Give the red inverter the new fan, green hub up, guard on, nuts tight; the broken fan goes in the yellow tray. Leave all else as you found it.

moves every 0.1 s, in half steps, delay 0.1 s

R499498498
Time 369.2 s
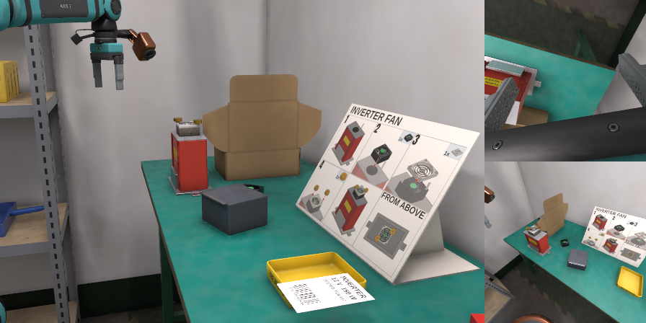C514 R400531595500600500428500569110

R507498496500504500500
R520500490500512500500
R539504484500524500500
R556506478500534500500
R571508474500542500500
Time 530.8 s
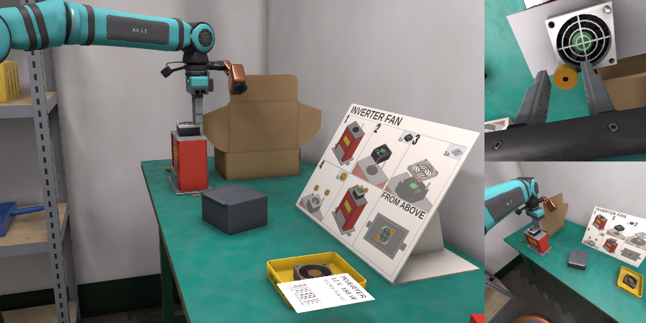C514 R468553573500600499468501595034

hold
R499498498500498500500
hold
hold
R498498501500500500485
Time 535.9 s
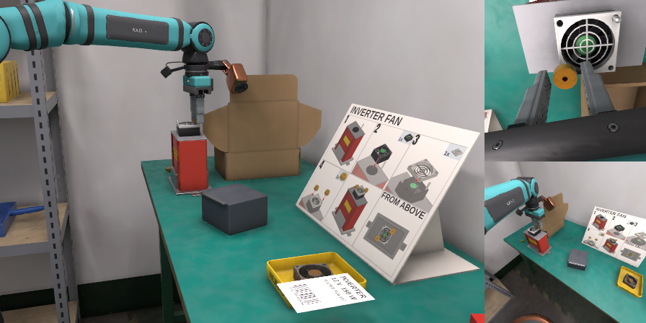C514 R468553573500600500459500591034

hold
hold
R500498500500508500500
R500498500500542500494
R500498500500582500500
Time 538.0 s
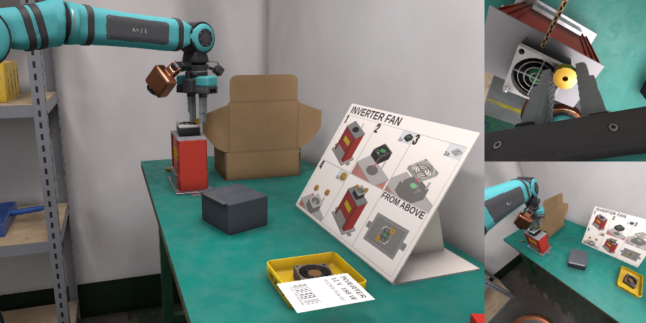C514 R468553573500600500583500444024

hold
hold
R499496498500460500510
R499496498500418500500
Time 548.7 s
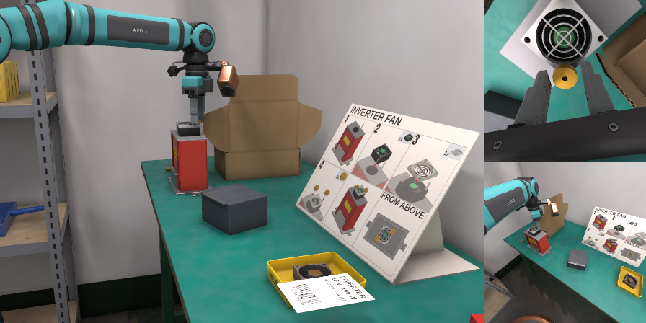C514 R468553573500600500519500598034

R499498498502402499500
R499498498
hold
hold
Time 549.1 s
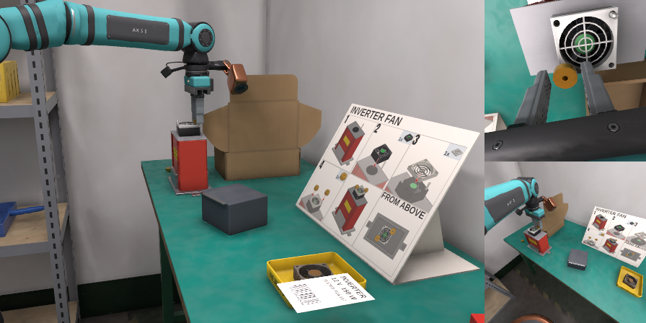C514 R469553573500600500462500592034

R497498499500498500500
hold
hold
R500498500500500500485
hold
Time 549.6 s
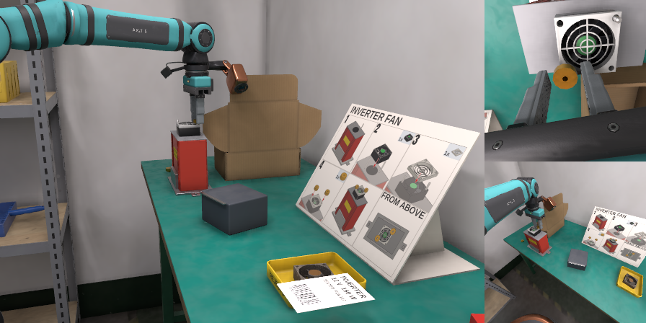C514 R468553573500600500459500591034

hold
hold
R500496500500506500494
R499496498500542500500
R499496498499582498500
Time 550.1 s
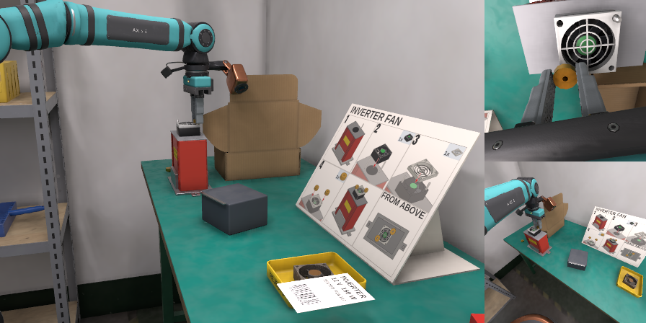C514 R468553573500600500460500592024

R497496499499616498500
R497496499499632498500
R497496499500638500500
R497496499500638500500
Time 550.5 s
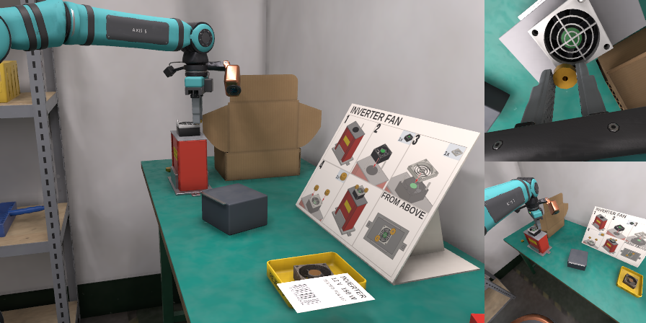C514 R468553573500600500517500599024

R497496499500640500500
R497496499500640500500
R497496499500640500500
R497496499500640500500
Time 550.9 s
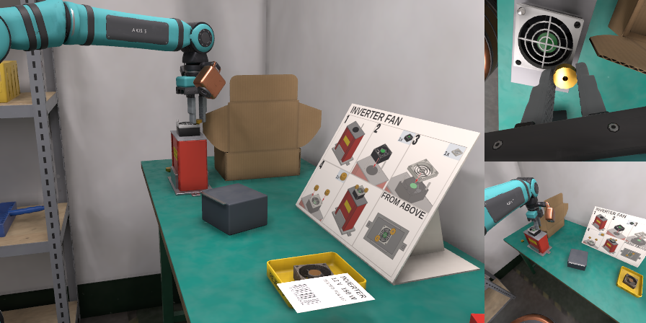C514 R468553573501600500579500561024

R497496499500640500500
R499496498502640499500
R497496499502640499500
R498496501502632499500
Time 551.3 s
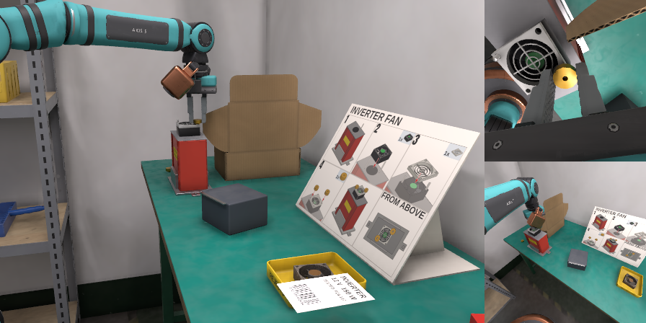C514 R468553573501600500600499491024

R498496501501598502500
R498496501501558502500
hold
hold
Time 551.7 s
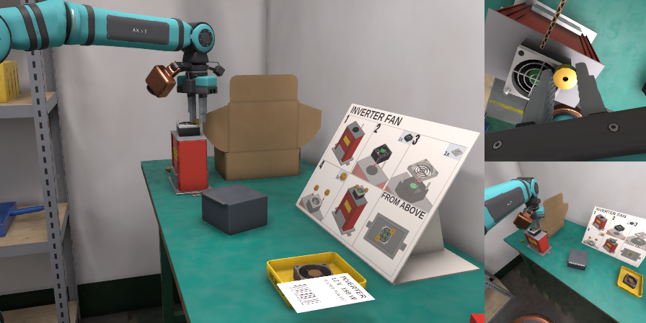C514 R469553573500600500582500443024

hold
hold
R497496499500458500511
R497496499500416500500
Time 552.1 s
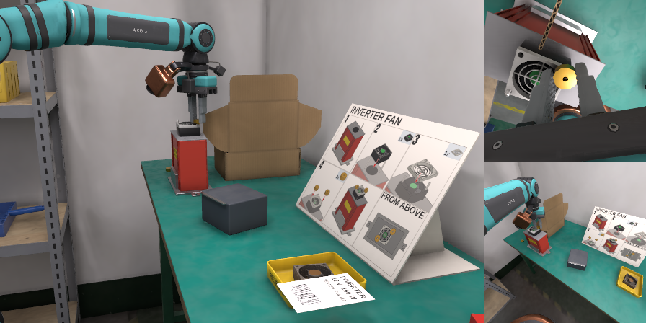C514 R469553573500600500581500442027

R499498498500382500500
R499498498500368500500
R499498498500362500500
R497498499500360500500
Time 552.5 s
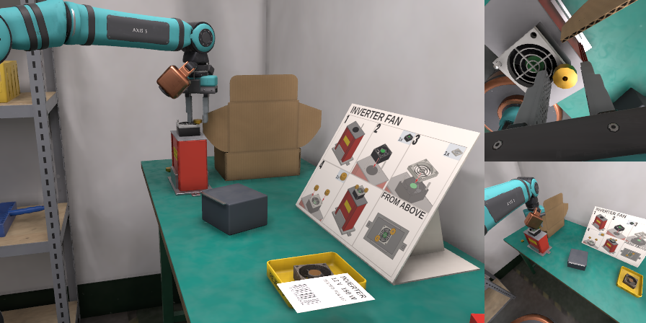C514 R469553573500600500600500497034

R497498499500360500500
R497498499499360498500
R497498499499360498500
R497498499502360499500
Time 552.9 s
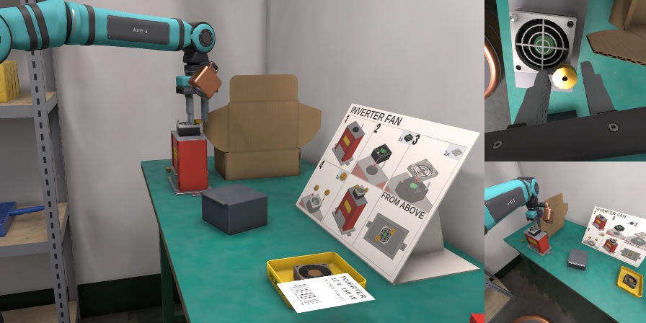C514 R469553573500600500575500566034

R499498498500360500500
R499498498500360500500
R499498498500360500500
R497496499502368499500
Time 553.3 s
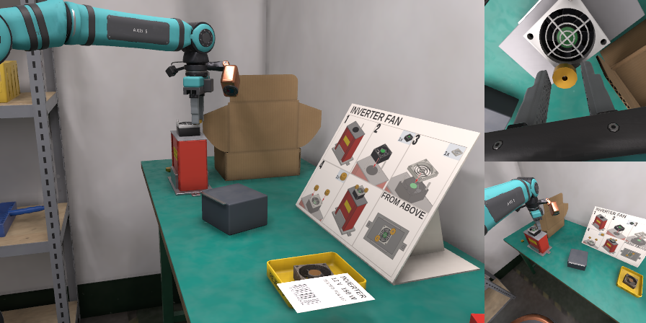C514 R469553573500600499510501599034

R497496499502402499500
hold
hold
hold
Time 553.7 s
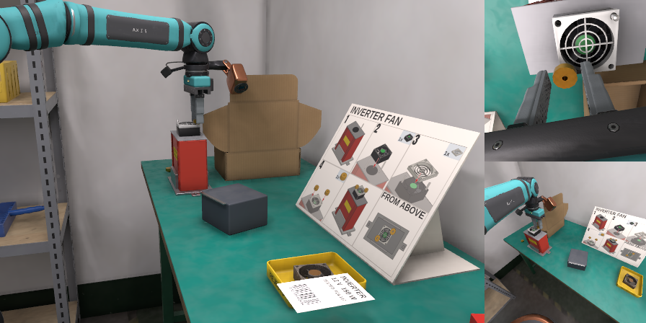C514 R468553573500600500460500592034

R499498498500498500500
hold
hold
R497498499500500500485
hold
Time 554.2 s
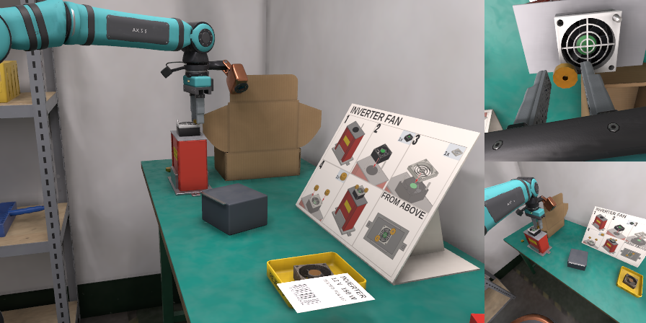C514 R469553573500600500459500591032

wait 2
R497498499500506500494
R497498499500542500500
R497498499500582500500
R497498499500616500500
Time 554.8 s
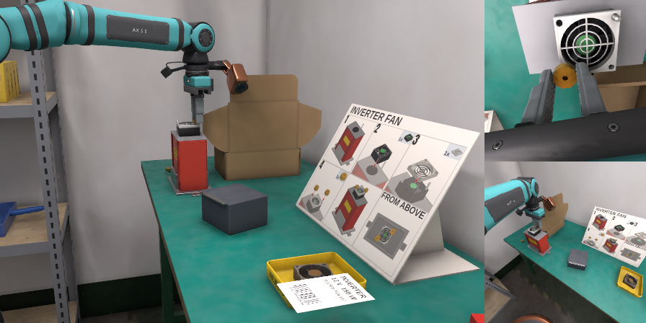C514 R469553573500600500463500593024

R497498499500632500500
R497498499500636500500
R497498499500638500500
R497498499500640500500
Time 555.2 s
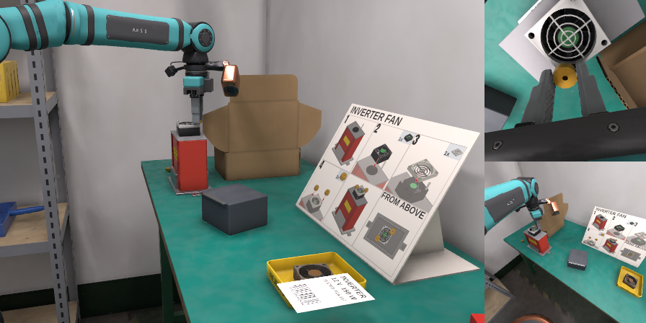C514 R469553573500600500526500597024

R497498499500640500500
R497498499500640500500
R497498499500640500500
R497498499500640500500
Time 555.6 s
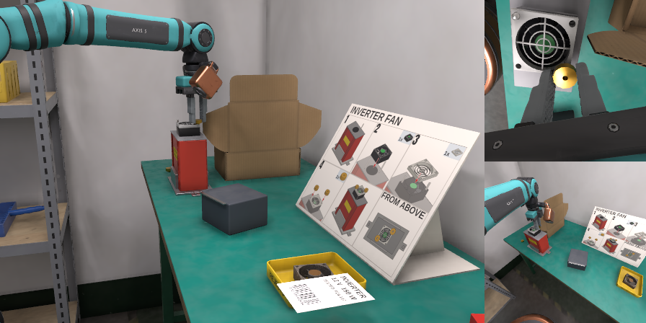C514 R468553573500600500585500553024

R497498499500640500500
R497498499500640500500
R497498499502634499500
R497498499502598499500
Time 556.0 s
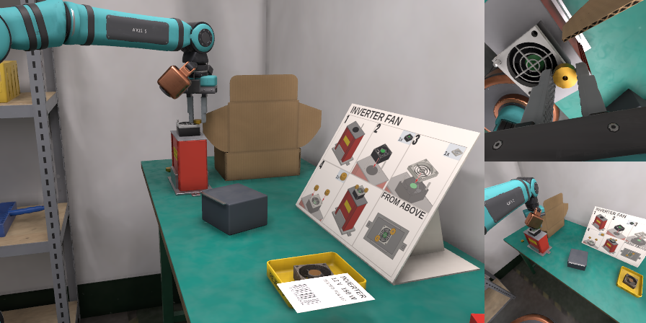C514 R468553573500600500600500491024

R497498499502558499500
hold
hold
hold
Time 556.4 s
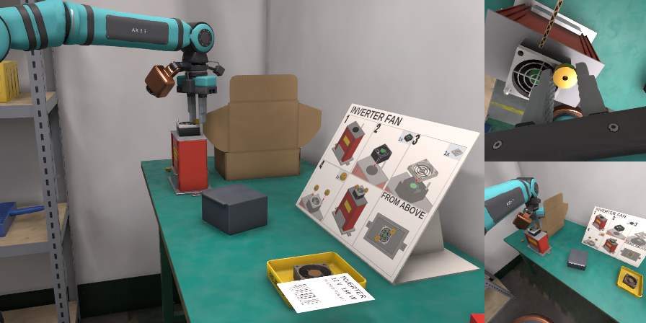C514 R468553573501600500582499442024

hold
R497498499500458500510
R497498499500416500500
R500498500500380500500
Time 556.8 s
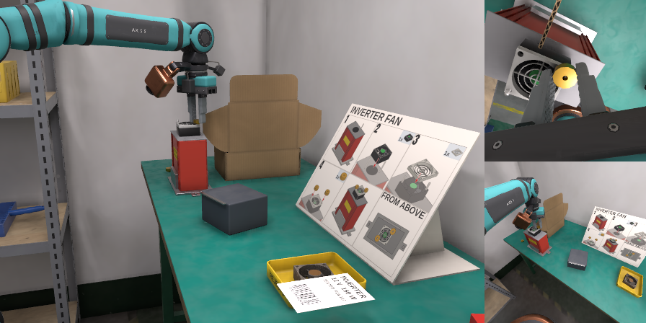C514 R468553573501600500583500444028

R500496500500366500500
R500496500498362501500
R497496499498362501500
R497498499500360500500
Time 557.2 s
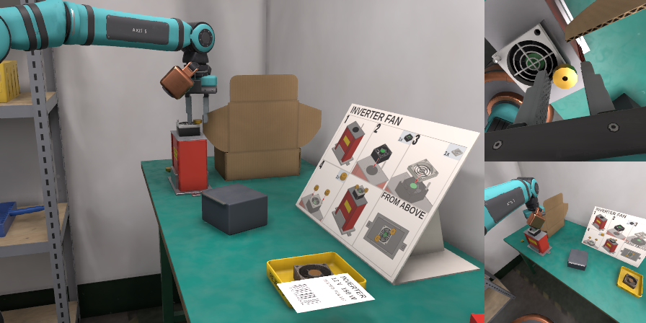C514 R469553573500600500600500507034

R497498499500360500500
R499498498500360500500
R499498498499360498500
R497498499501360497500
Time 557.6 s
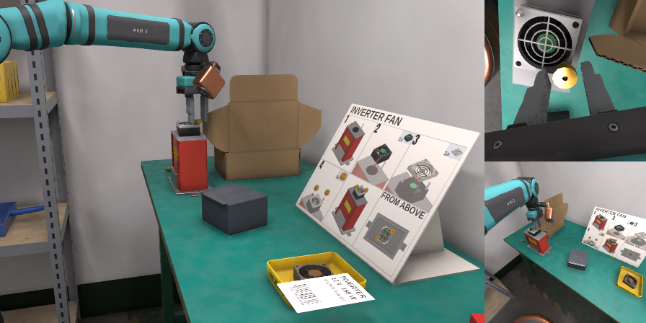C514 R468553573500600500569500573034

R497498499502360499500
R497496499502360499500
R499498498500368500500
R499498498500402500500
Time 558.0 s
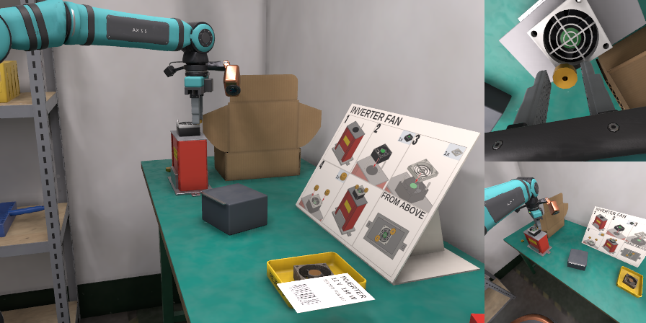C514 R468553573500600500501500600034

hold
hold
hold
hold
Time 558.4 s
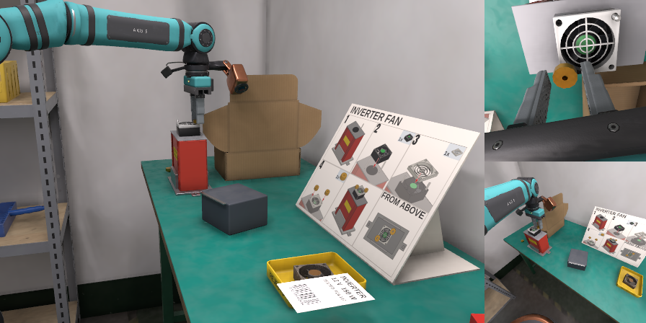C514 R469553573500600500460500591034

hold
R497496499500500500485
hold
hold
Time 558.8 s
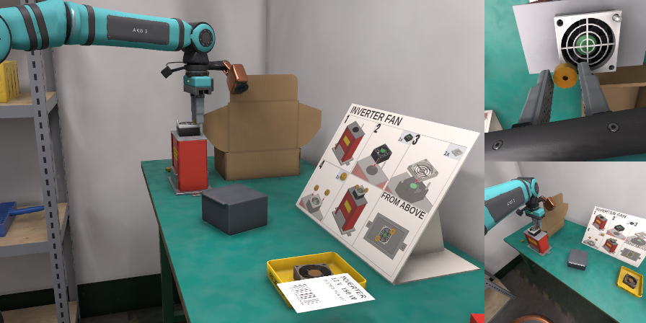C514 R469553573500600500459500591025

hold
R497498499500506500500
R497498499500542500494
R497498499499582498500
R497498499499616498500
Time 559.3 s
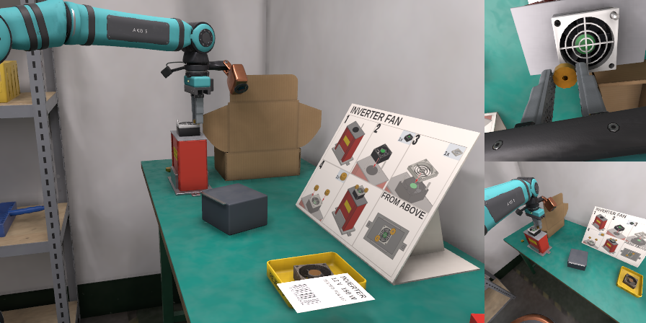C514 R469553573500600500468500595024

R497498499500630500500
R497496499500636500500
R497496499500638500500
R497496499500640500500
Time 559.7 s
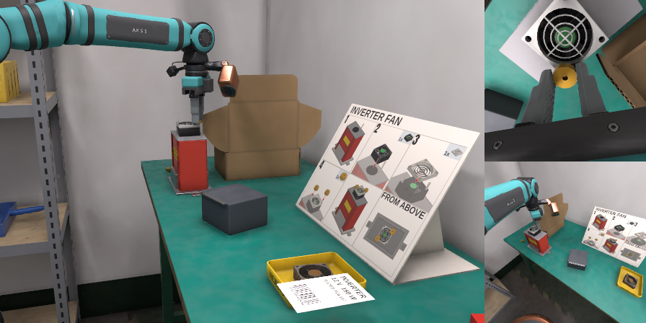C514 R469553573500600500535500594024

R497496499500640500500
R497496499500640500500
R497496499500640500500
R498496501500640500500
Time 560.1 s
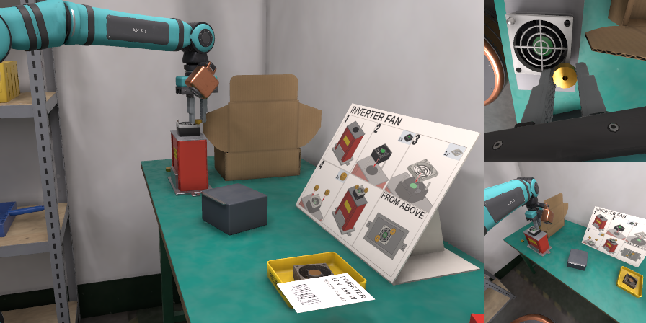C514 R468553573500600500589500545024

R498496501500640500500
R498496501502640499500
R498496501502632499500
R498496501502598499500
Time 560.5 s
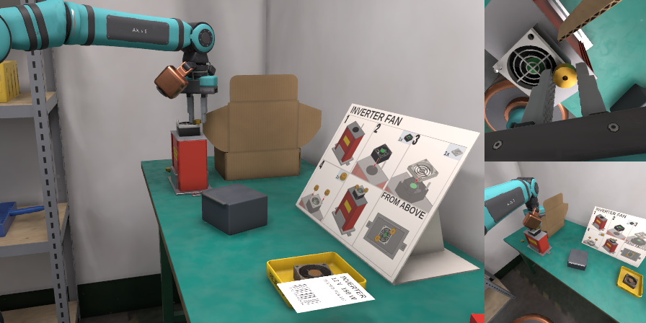C514 R468553573500600500596500472024

R500496500500558500500
hold
hold
hold
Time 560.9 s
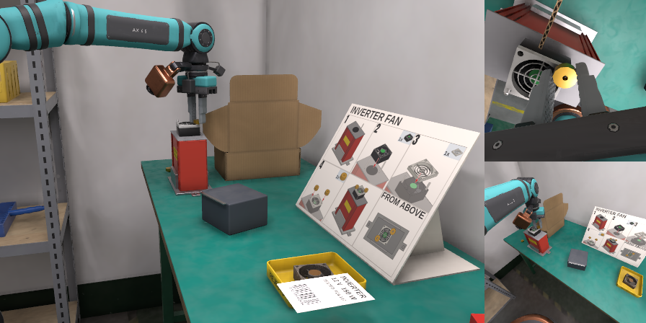C514 R468553573500600500582500442024

hold
R497498499500500500500
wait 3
R499496498502458499510
R500496500502416499500
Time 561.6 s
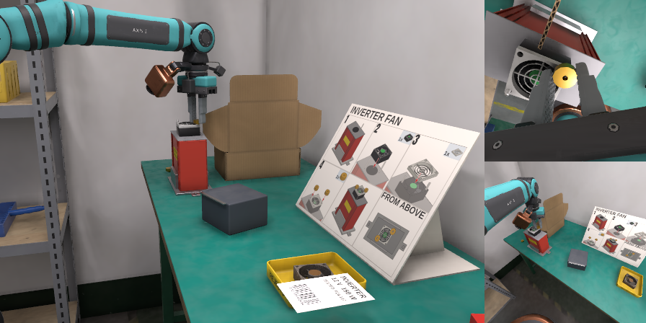C514 R468553573500600499581500441024

R500496500502380499500
R498498501500366500500
R497498499499362498500
R497498499499360498500
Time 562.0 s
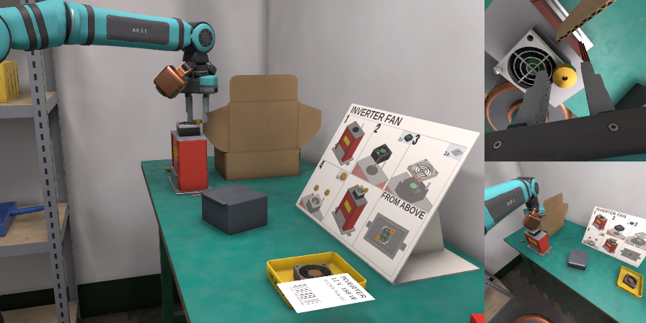C514 R469553573500600500599500488034

R497496499499360498500
R497496499500360500500
R497498499500360500500
R497498499500360500500
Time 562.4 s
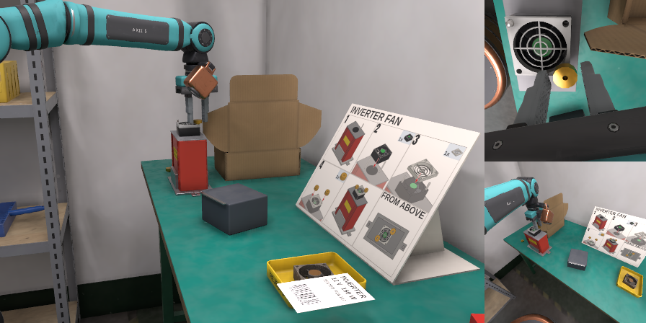C514 R468553573500600500581500559034

R499498498499360498500
R499496498499360498500
R497496499500360500500
R497496499500368500500
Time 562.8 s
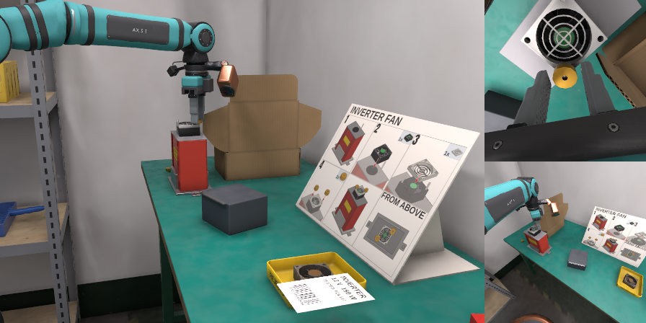C514 R468553573500600500519500598034

R497498499500402500500
R499498498502442499500
hold
hold
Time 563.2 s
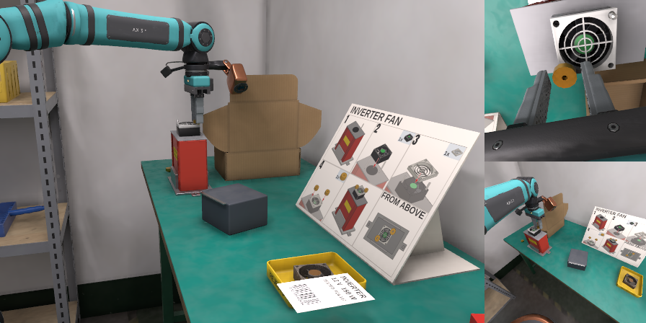C514 R468553573500600499462501592034

hold
R497498499
R497498499500500500478
hold
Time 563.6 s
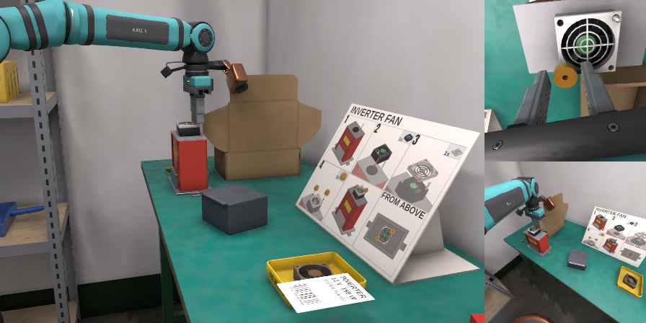C514 R468553573500600500458500591034

hold
hold
R497498499500508500500
R497498499500542500500
R497498499500582500500
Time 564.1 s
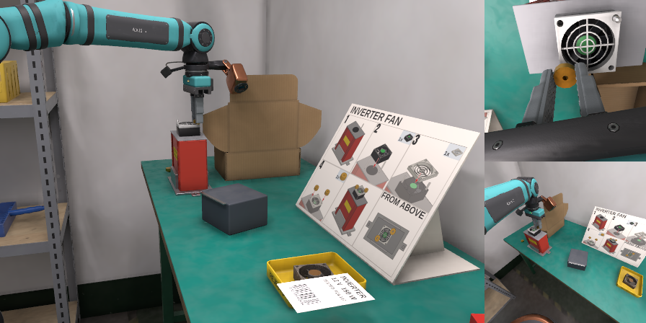C514 R468553573500600500460500592023

R497498499500616500500
R497498499500632500500
R497498499500638500500
R497498499500638500500
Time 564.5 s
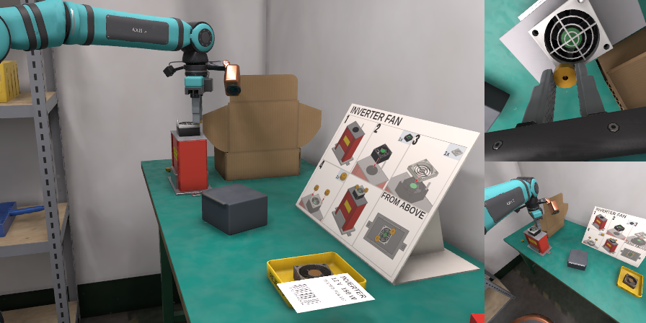C514 R468553573500600500517500599023

R497498499500640500500
R497498499500640500500
R497496499500640500500
R497496499500640500500
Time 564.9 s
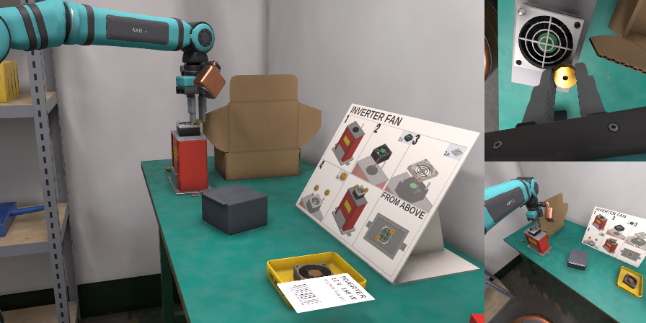C514 R468553573500600500573500568023

R497496499500640500500
R497496499500636500500
R497496499500620500500
R497496499500600500500
